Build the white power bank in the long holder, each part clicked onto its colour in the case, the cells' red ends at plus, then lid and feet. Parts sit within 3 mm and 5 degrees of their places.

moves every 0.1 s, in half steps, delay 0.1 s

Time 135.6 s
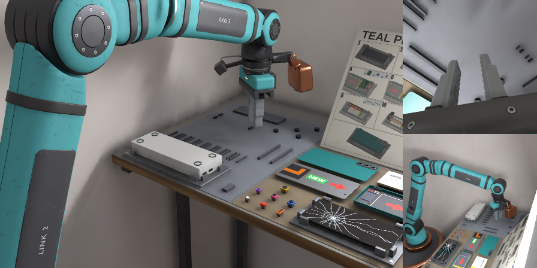C525 R538623530500600500463500593026

R619502562500430500500
R607508555500438500500
R577520540502454499500
R548530525502470499500
R521524511
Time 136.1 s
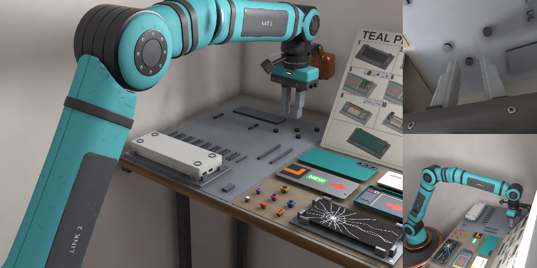C525 R559624541499600500429500570026

hold
R500502500
hold
hold
R498516497
R498532497
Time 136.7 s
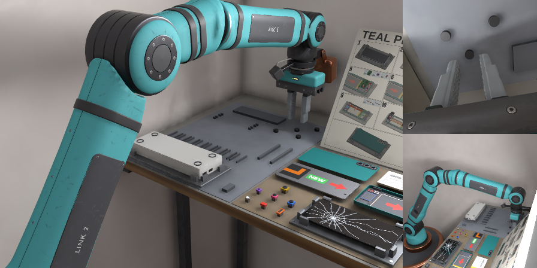C525 R561628543500600500424500566026

R498540497
R499534498
hold
hold
R497498499
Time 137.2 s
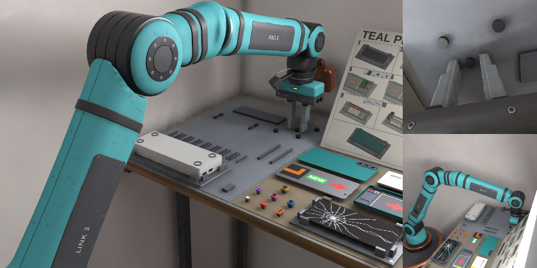C525 R561634543500600500425500566026

R497496499500500500474
hold
hold
hold
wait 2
R495470496
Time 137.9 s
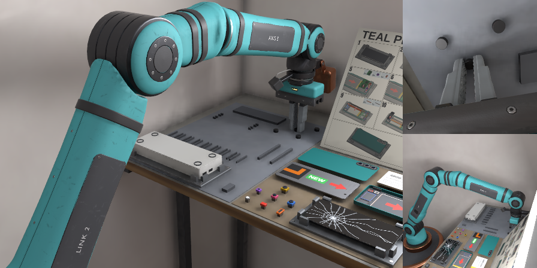C525 R561634543500600500425500566011

R489444490500498500500
R472412473500494500500
R451400453500488500500
R426416430500482500500
R409444414500478500500
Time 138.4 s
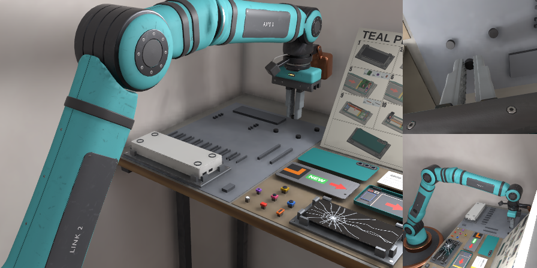C525 R557622539500600500422500563011

R400474406500476500500
R398490403500476500500
R396496404500476500500
R395498402500476500500
R395496402500476500500
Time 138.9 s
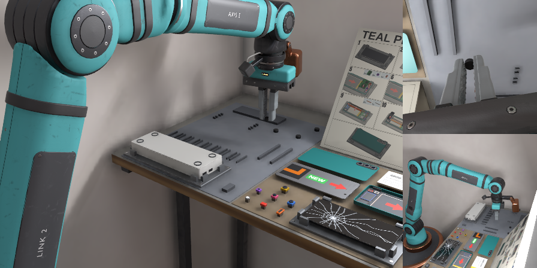C525 R537618520500600500413500549011

R395496402500476500500
R398496403500476500500
R398498403498476501500
R398498403498476501500
R396498404498478501500
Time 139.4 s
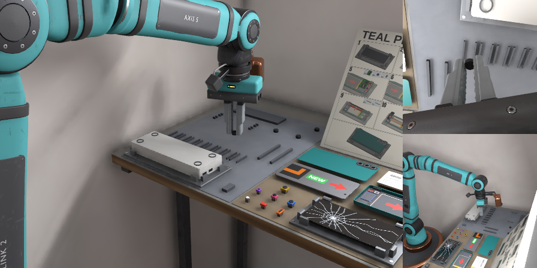C525 R515618499500600500405500532011

R402500410500478500500
R411506418500480500500
R436516440
R460526461500492500500
R482524481
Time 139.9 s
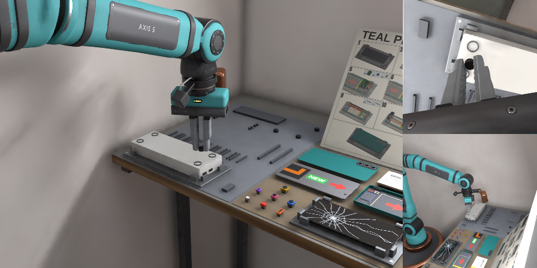C525 R499619484501600500402501520011

R493514492
hold
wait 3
R497504499
R497512499500498500500
R497516499
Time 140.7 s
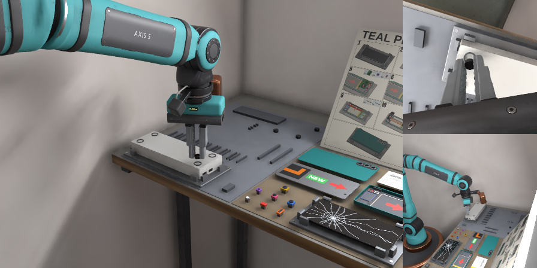C525 R498622483501600500402500519011

R500514500
hold
R499502498500500500510
R499498498500500500508
hold
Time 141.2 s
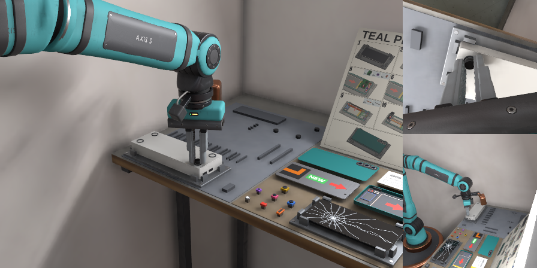C525 R498625483500600500402500518021

hold
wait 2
R497490499
R497484499
R498484497
hold
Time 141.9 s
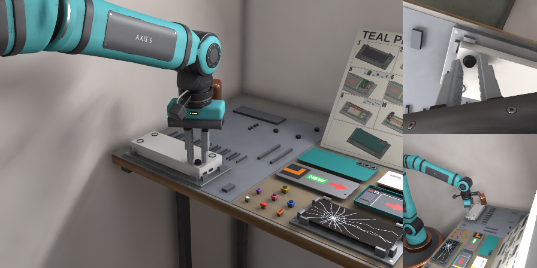C525 R498624483500600500402500518019

hold
hold
R497498499500500500481
hold
hold
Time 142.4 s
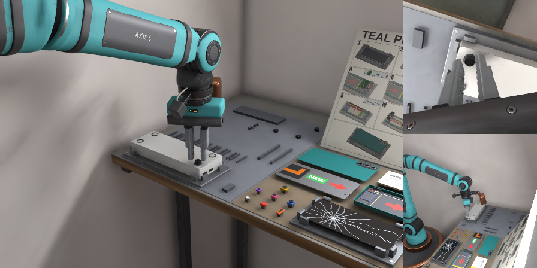C525 R498623483500600500402500518005

R499498498
R499500498
R499504498
R499508498
R499514498
R499516498
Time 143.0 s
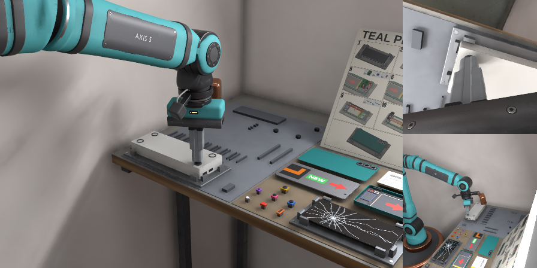C525 R498624483500600500402500518000

R499522498
R499524498
hold
R499522498
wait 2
R499500498
R504480502
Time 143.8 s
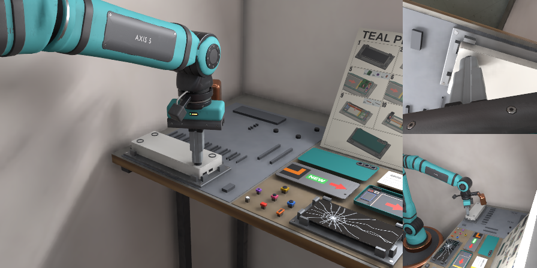C525 R498625483501600500402501518000

R521470515497494499500
R542466531496488498526
R568476552493480497500
R590488569492474495500
R605496582491468496500
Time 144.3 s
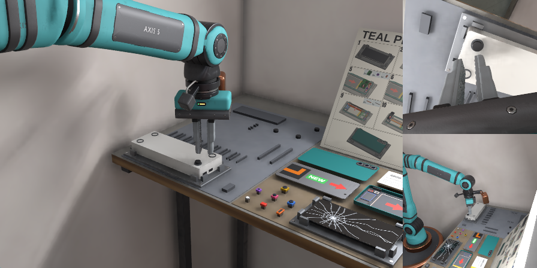C525 R505620489501600498401502511026

R610498586490466494500
R611498585490466494500
R610498586490468494500
R610496586490468494500
R610498586488468496500
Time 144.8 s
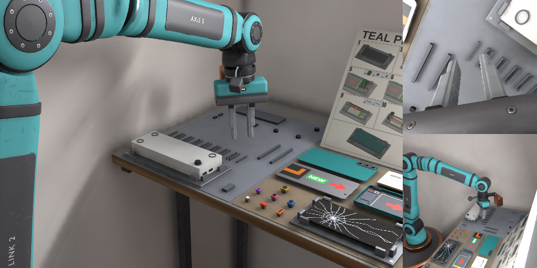C525 R525620504505600492401504490026

R610498586488468496500
R610498586488468496500
R611498585487468498500
R611496585487468498500
R611498585487468498500
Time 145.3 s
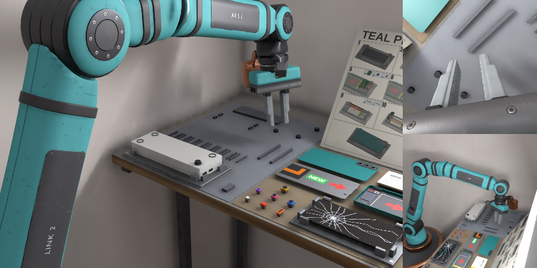C525 R548620522510598485405505468026

R609500584487468498500
R601510579487470498500
R588522569487474498500
R562534549492482498500
R535540528495488499500
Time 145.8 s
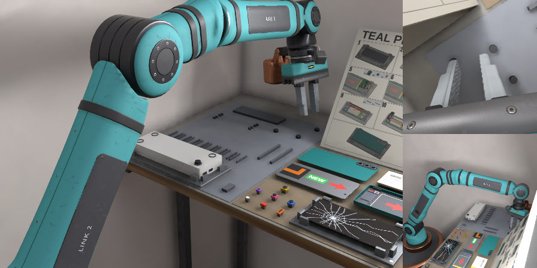C525 R571623540514596478415500447026

R514528512
R504514502
hold
hold
hold
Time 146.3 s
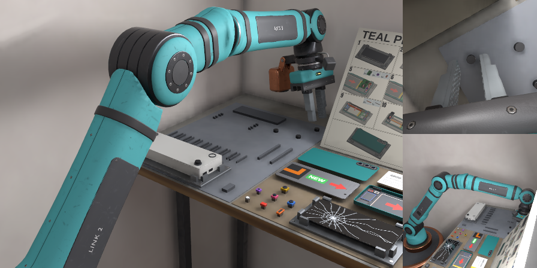C525 R574628543516596477417500444026

R499516498
R499532498
R499540498
R497532499
R496516498
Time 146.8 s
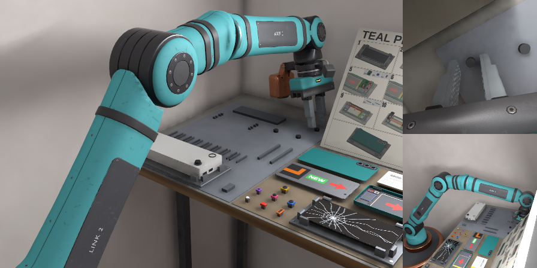C525 R574633543516596477417500444026

hold
hold
hold
R499496498500500500474
hold
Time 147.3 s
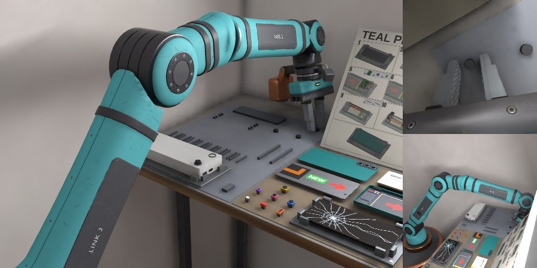C525 R574634543516596477417500444026

hold
hold
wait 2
R496472498
R489446493502502499500
R471414478502506499500
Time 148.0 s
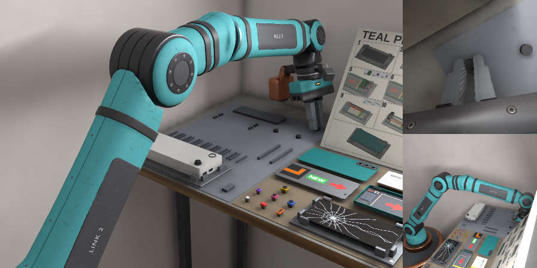C525 R574633543515596477417500444011

R446400460503512501500
R420416440501518502500
R403444427501522502500
R392474420500524500500
R390488417500524500500
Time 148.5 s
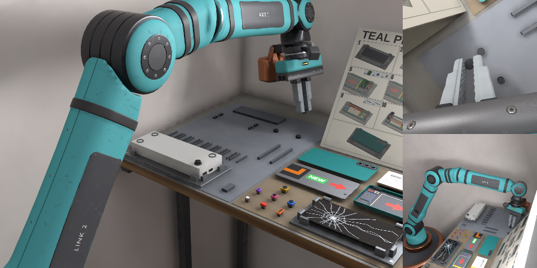C525 R559618532513596476411500454011

R387494416500524500500
R387496416501524502500
R387496416501524502500
R387496416501524502500
R387496416500524500500
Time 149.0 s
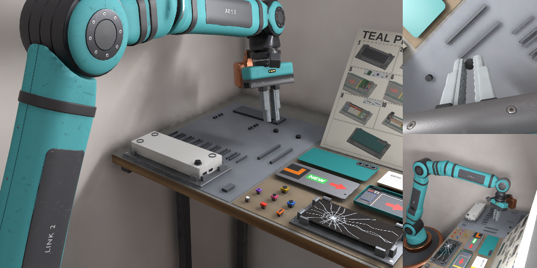C525 R537617515509596475405500469011

R387496416498524501500
R387496416498524501500
R390498417498524501500
R396502423500524500500
R407506430500522500500
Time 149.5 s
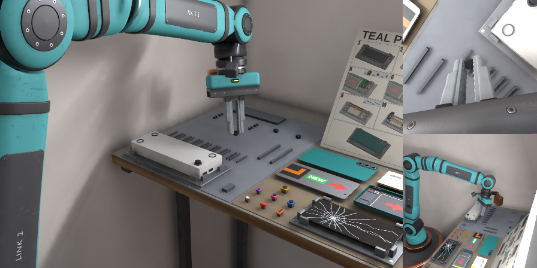C525 R515618499504596473401500486011

R431516450
R457524467498510501500
R479522485
R491514493
hold
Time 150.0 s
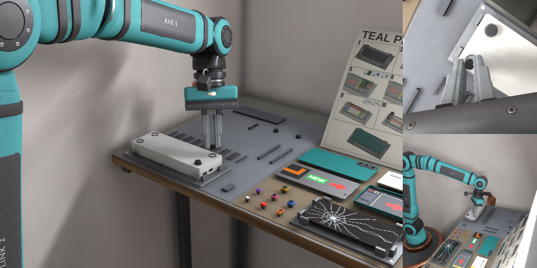C525 R506621492502596472400500493011

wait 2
R499504498
R499512498
R499516498
R497514499
hold
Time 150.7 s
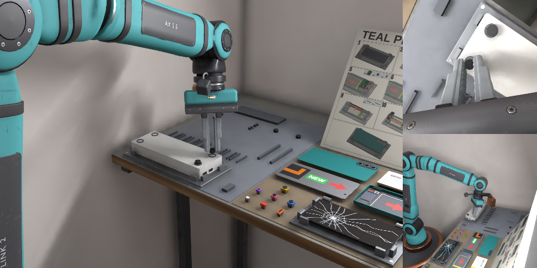C525 R506624492502596472400500493011

R497502499500500500510
R499498498500500500508
hold
hold
hold
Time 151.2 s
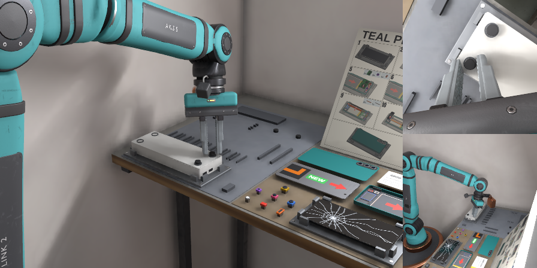C525 R506625492502596472400500493019

hold
R497490499
R497484499504500500500
R497484499516500500500
R499490498532500502481
R499496498543500502500
R499498498546500503500
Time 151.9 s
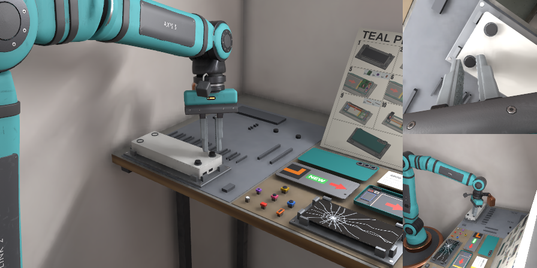C525 R506623492502598479400500493007

R497498499534500503500
hold
R500502500507500500500
R499506498
R498512497
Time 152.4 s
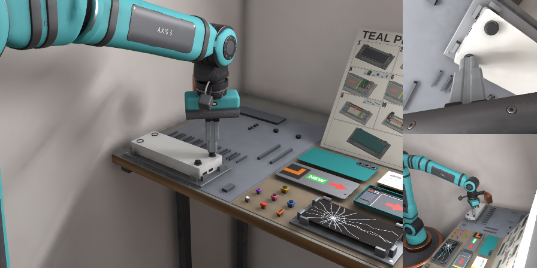C525 R506623492500600500400500493000

R496514498
R497518499
R497524499
hold
R497524499
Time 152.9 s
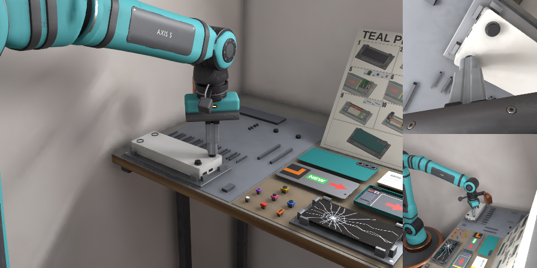C525 R506624492500600500400500493000

hold
hold
R497500499
R501480502
R521472515500502500500
R545472532500506500526
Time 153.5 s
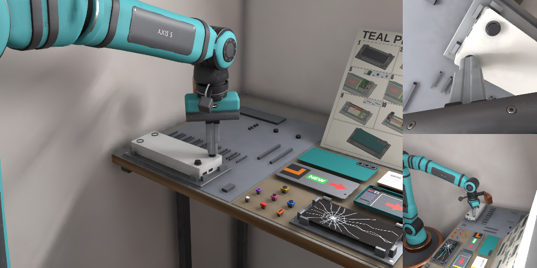C525 R506623493500600500400500493000

R577480554500510500500
R599492572500514500500
R613496584500516500500
R620498587500516500500
R621498589502516499500
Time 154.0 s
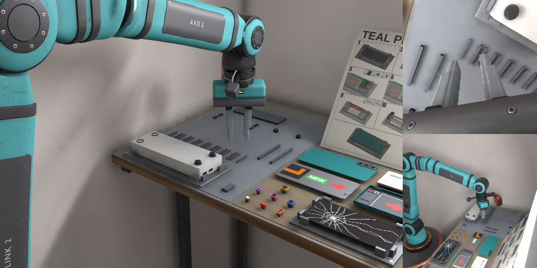C525 R523621505500600500400500501026

R621498589502518499500
R621496589502518499500
R620498587502518499500
R615506583502516499500
R601516575499514498500
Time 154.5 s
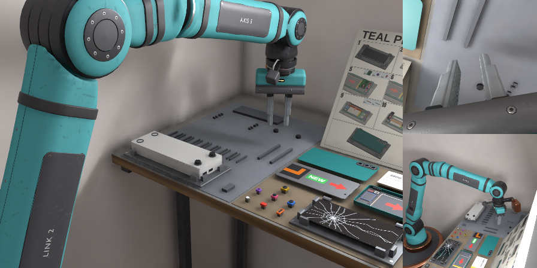C525 R548621523499600500401499513026

R573530556
R546538533499506498500
R520530514502502499500
hold
hold
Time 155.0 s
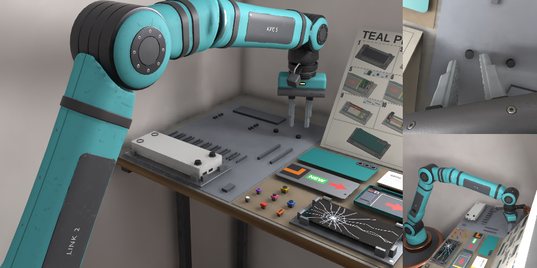C525 R560627533500600500402500519026

hold
hold
R499516498
R499534498
R499542498
R499534498
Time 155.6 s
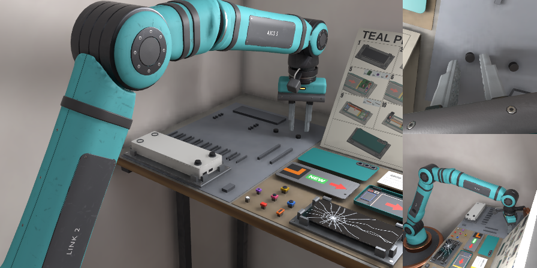C525 R561631533500600500402500519026

hold
hold
hold
R497496499500500500474
hold
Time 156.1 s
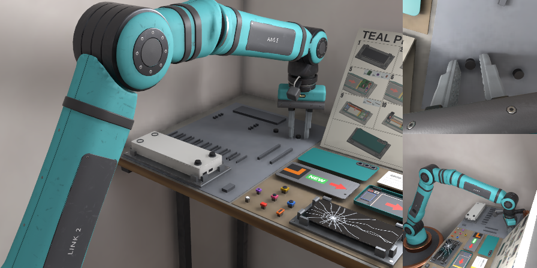C525 R561635533500600500402500519024

hold
hold
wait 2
R496474498
R489450497500502500500
R469418495500506500500
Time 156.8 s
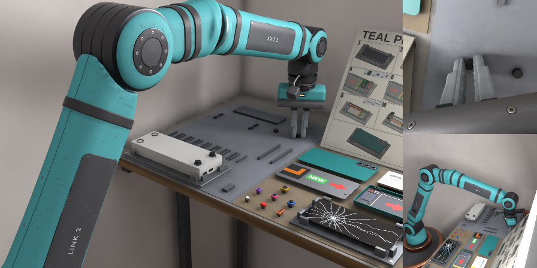C525 R560633533500600500402500519011

R444404492500510500500
R413416487500514500500
R390440484500518500500
R376468483500520500500
R371486484500522500500
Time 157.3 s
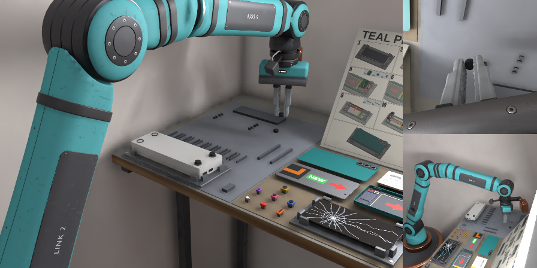C525 R546618531500600500404500527011

R369494483500522500500
R369496483500522500500
R369496483500522500500
R369496483500522500500
R370498482500522500500
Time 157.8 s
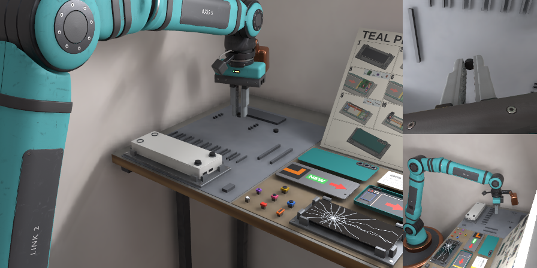C525 R518618527500600500410501543011

R369498480501520502500
R369498483501520502500
R369496483501522502500
R369496483500522500500
R370498482500522500500
